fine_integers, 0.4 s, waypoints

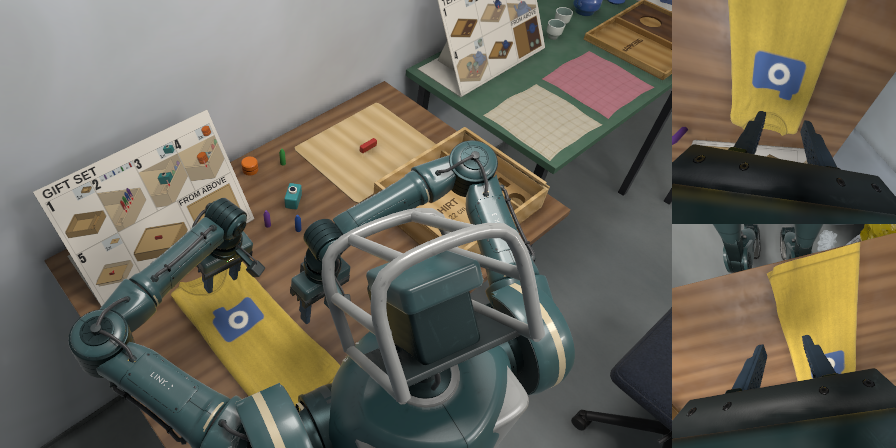R 341 21 139, -2 10 -99, -24 96 10, 51. L 493 172 139, 11 15 -98, -23 97 12, 50. Base. Camera -254 277 1172, 58 -29 -76, -44 -90 1
34053,2068,13857,3853,-31091,-1590,5052,49326,17190,13917,-3387,29877,2077,4999,0,0,0

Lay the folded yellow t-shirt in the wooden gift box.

36633,2864,13645,-3249,-30967,-1386,5052,45504,22743,13583,3365,30367,595,4999,2,3,0
